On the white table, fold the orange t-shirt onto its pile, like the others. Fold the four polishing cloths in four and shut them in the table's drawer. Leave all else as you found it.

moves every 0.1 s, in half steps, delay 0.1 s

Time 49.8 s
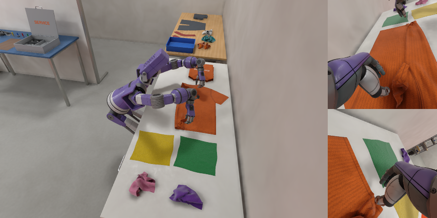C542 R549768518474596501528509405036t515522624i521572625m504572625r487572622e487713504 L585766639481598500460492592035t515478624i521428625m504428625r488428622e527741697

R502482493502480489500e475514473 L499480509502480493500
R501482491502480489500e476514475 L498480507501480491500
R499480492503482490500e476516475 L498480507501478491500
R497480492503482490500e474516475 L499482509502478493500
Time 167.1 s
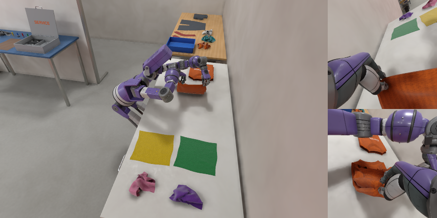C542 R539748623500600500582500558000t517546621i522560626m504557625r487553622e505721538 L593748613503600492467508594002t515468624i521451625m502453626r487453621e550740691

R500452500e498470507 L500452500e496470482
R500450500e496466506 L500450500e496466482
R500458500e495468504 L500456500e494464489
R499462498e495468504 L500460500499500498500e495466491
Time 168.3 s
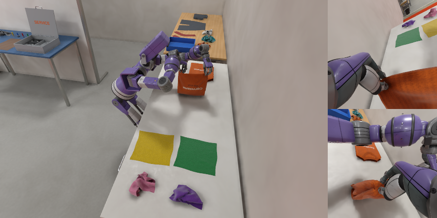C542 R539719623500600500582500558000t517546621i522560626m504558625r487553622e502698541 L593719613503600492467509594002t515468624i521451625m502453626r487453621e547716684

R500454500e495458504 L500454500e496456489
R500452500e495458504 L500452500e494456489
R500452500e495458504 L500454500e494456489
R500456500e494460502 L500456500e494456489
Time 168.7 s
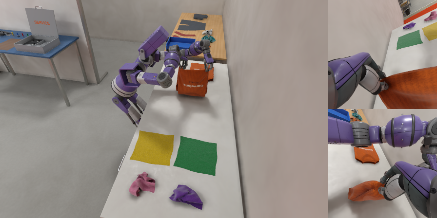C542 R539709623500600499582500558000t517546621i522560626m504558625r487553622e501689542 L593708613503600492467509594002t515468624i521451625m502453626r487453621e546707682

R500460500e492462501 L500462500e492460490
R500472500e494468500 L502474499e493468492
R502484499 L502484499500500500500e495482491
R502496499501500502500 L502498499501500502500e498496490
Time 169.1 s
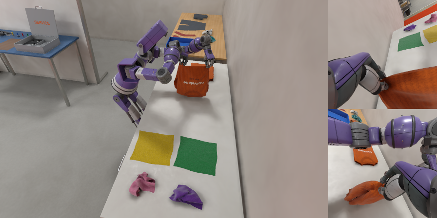C542 R539701623500600500581500558000t517546621i522560626m504558625r487553622e499682542 L593701613503600492467509594002t515468624i521451625m502453626r487453621e544700680

hold
hold
hold
hold
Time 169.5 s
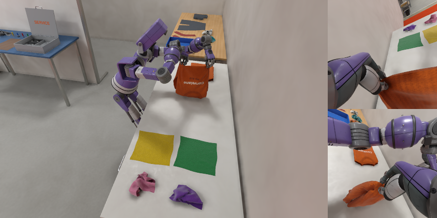C542 R539701623499600500581501558000t517546621i522560626m504558625r487553622e499682542 L594702613502600492467508594002t515468624i521451625m502453626r487453621e545701679

hold
hold
hold
hold
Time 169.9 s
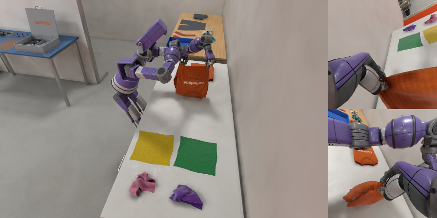C542 R539701623500600500581500558000t517546621i522560626m504558625r487553622e499682542 L594702613502600492467508594002t515468624i521451625m502453626r487453621e545701679

hold
hold
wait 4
R498496501 L500496500
R498484501499500498500e500494504 L498482501499500498500e498490490
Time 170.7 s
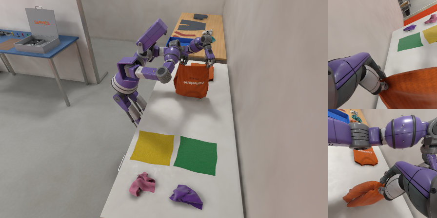C542 R539701623500600500581500558000t517546621i522560626m504558625r487553622e499682542 L594702613503600492467508594002t515468624i521451625m502453626r487453621e545701679

R498466501e498476505 L498460501e493476481
R496450501e491460505 L497446499499500498500e491458480
R497450499e489456506 L497450499e489454481
R500452500e487458505 L500452500e487454481
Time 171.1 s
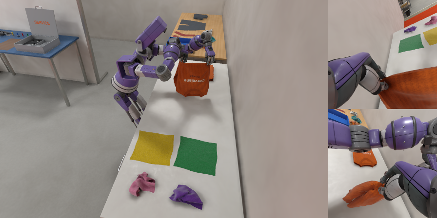C542 R539693623501600500581500558000t517546621i522560626m504558625r487553622e498675544 L593693613504600492467509594002t515468624i521451625m502453626r487453621e543693675

R502474499e488468502 L503476501e484466485
R504494499501500502500 L504498499501500502500e489486487
L504508499
hold
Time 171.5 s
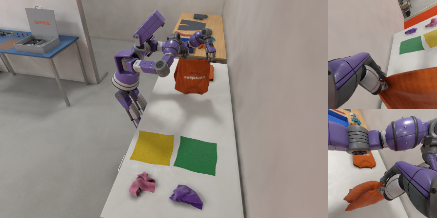C542 R539689623500600500581500558000t517546621i522560626m504558625r487553622e496672544 L593689613503600492467508594002t515468624i521451625m502453626r487453621e540690673

hold
L498494501
hold
hold
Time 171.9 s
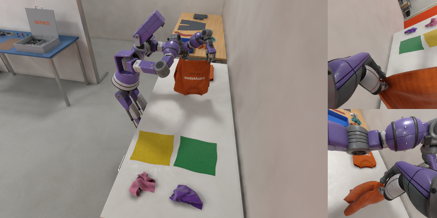C542 R539689623500600500581500558000t517546621i522560626m504558625r487553622e496671544 L593689613503600492467508594002t515468624i521451625m502453626r487453621e541689673

hold
hold
B500501500
B500504500
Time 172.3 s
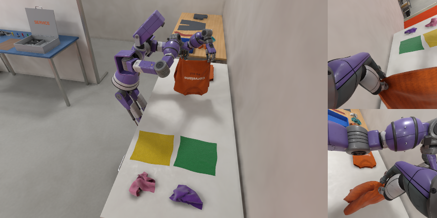C542 R539689623500600500581500558000t517546621i522560626m504558625r487553622e496671544 L594689613503600492467508594002t515468624i521451625m502453626r487453621e541689673

B499508500
B499512500
B499516500
B499519500
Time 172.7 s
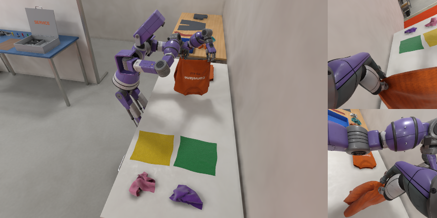C542 R540689627500600500581500558000t517546621i522560626m504558625r487553622e498671549 L594689617503600492467508594002t515468624i521451625m502453626r487453621e542689678

B499523500
B498526501
B498529501
B498532500
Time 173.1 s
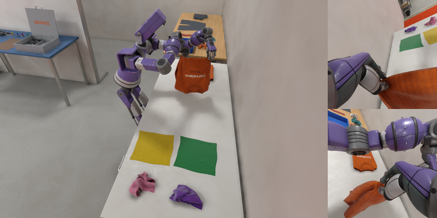C542 R543689637500600500581500558000t517546621i522560626m504558625r487553622e501671559 L597689627503600492467508594002t515468624i521451625m502453626r487453621e545689688

B498534500
B498536500
B498537500
B498538500
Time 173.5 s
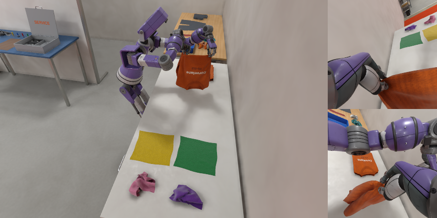C542 R547689651500600500581500558000t517546621i522560626m504558625r487553622e505671574 L601689641503600492467508594002t515468624i521451625m502453626r487453621e549689703

B498538500
B498539501
B498539501
B497538500
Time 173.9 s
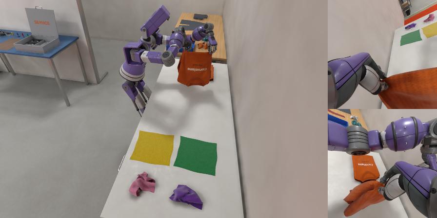C542 R551689667500600500581500558000t517546621i522560626m504558625r487553622e509671590 L606689657503600492466508594002t515468624i521451625m502453626r487453621e553689719

B497537500
B498535500
B499532500
B498529500
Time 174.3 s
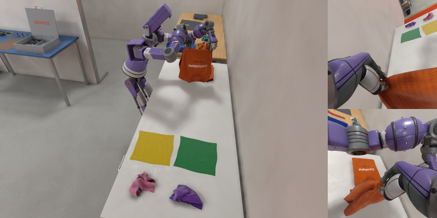C542 R555689683500600500581500558000t517546621i522560626m504558625r487553622e513671605 L610689673503600492466509594002t515468624i521451625m502453626r487453621e557689734

B498527500
B498525500
B499522500
B499517501
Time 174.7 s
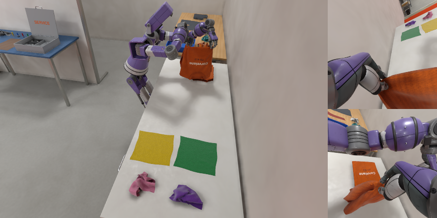C542 R558689694500600500581500558000t517546621i522560626m504558625r487553622e516671615 L612689684503600492467509594002t515468624i521451625m502453626r487453621e560689744

B500514500
B500509500
B500505500
hold
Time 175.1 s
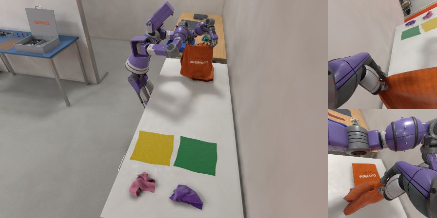C542 R560689699500600500581500558000t517546621i522560626m504558625r487553622e517671619 L614689689503600492466509594002t515468624i521451625m502453626r487453621e561689749

hold
hold
R500500500 L500500500
hold
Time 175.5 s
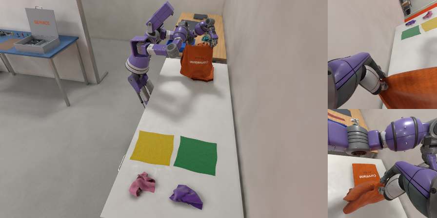C542 R560689698500600500581500558000t517546621i522560626m504558625r487553622e517671619 L614689689503600492466508594002t515468624i521451625m502453626r487453621e561689749

hold
hold
hold
hold
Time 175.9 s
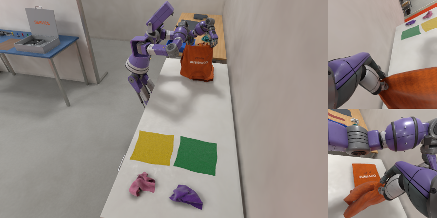C542 R560689699500600500581500558000t517546621i522560626m504558625r487553622e517671619 L614689689503600492466508594002t515468624i521451625m502453626r487453621e561689749

hold
Rt502524487
hold
hold
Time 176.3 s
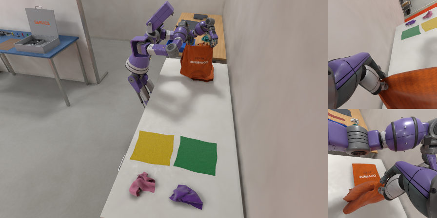C542 R560689699500600500581500558000t517546621i522560626m504558625r487553622e517671619 L614689689503600492466508594002t515468624i521451625m502453626r487453621e561689749

hold
Ri497476490
hold
hold
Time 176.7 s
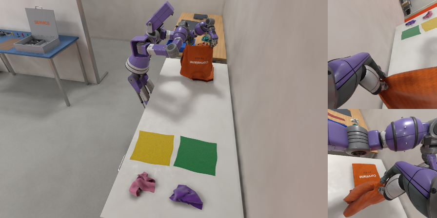C542 R560689699500600500581500558000t518546621i524560626m504558625r487553622e517671619 L614689689503600492466508594002t515468624i521451625m502453626r487453621e561689749

Rt502525486m501489495r500499500
hold
hold
hold
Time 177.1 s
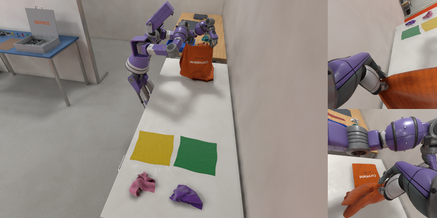C542 R560689699500600500581500558000t516546621i526557626m505558625r487553622e517671619 L614689689503600492466508594002t515468624i521451625m502453626r487453621e561689749

Rr500499499
hold
hold
hold
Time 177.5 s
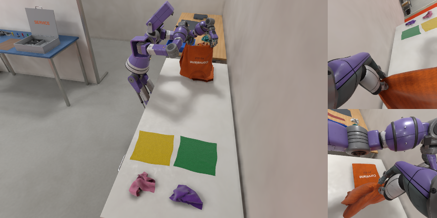C542 R560689699500600500581500558000t516546621i526557626m505558625r487552622e517671619 L614689689503600492466508594002t515468624i521451625m502453626r487453621e561689749

hold
hold
hold
hold
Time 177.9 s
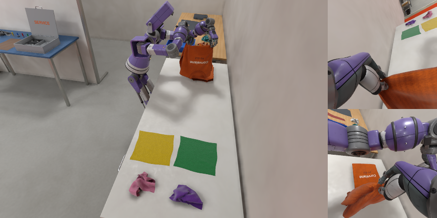C542 R560689699500600500581500558000t516546621i526557626m505558625r487552622e517671619 L614689689503600492466508594002t515468624i521451625m502453626r487453621e561689749

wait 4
R499506496 L499506496
R497516492 L497514492
R495526487500502500500 L494526485
R492534484 L492532479
R490540478500502500500 L491538476500502500500
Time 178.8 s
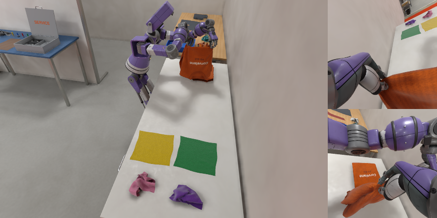C542 R559693697500600500582500558000t516546621i526557626m505558625r487552622e516675616 L613693687503600492466508594002t515468624i521451625m502453626r487453621e561693748

R490542474500504500500 L490540472
R491540469 L490540467
R490536467500502500500 L491536463
R489534466500502500500 L490534461500498500500
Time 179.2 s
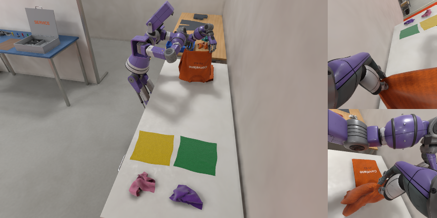C542 R557701691500600500583500556000t516546621i526557626m505558625r487552622e512680610 L611701681503600492467508594002t515468624i521451625m502453626r487453621e559699746

R490536461 L488534462
R489534459500504500500 L490532461
R489532457 L489532457
R489528457501502502500 L490530457500498500500
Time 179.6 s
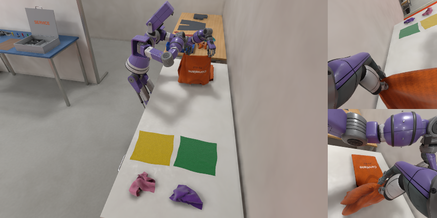C542 R555709683500600500584500554000t516546621i526557626m505558625r487552622e505686603 L609708672503600492466508594002t515468624i521451625m502453626r487453621e558703742

R490528455 L489530453
R489526453500502500500 L489524453499498498500
R488524451500504500500 L489522453
R489520453 L490520457500498500500
